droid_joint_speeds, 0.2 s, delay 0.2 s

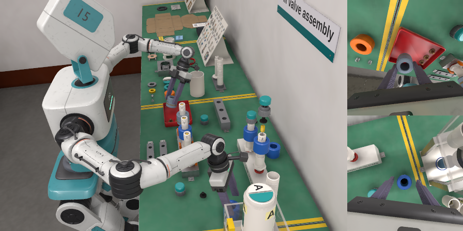R joints 101 53 -107 90 -97 74 -118, 563 -347 73, 24 -10 -97, -40 -92 0, 78. L joints 96 64 -104 84 118 -100 53, 383 357 78, -42 -27 -87, 54 -84 0, 54. Torso joints 288. Base. Camera 393 -1103 994, 0 82 -57, 99 -5 -8

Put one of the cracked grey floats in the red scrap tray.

[-0.17, -0.06, -0.04, -0.07, -0.09, -0.15, 0.04, 0.39, -0.11, -0.04, -0.02, -0.09, -0.02, 0.08, -0.08, 0.47, 0.000, 0.000, 0.000, 0.00]
